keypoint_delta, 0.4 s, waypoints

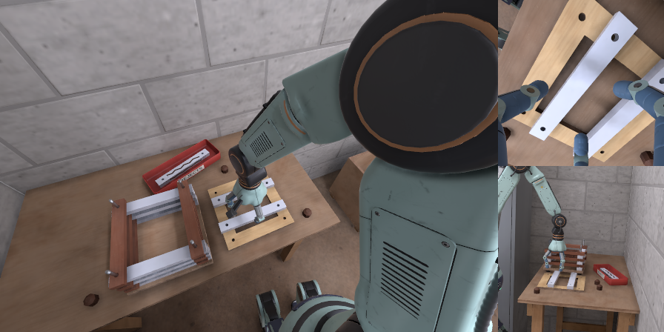R 2 595 289, 0 100 0, -47 0 88, 80, tips 0 -48 147, 41 24 146, -41 24 146. Base. Head -13 53. Camera 681, 0 80 61, 100 0 0

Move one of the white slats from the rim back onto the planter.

R511517502491502494507500511i500500500m499501500 B500500500
